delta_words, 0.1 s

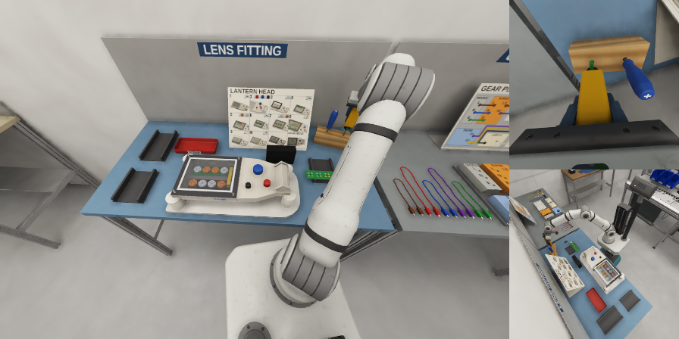R 474 465 717, 14 92 37, -93 0 36, 42. Base. Head -8 51. Camera 641, 0 78 63, 100 0 0

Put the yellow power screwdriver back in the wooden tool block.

R down 15 close 10 B500500500
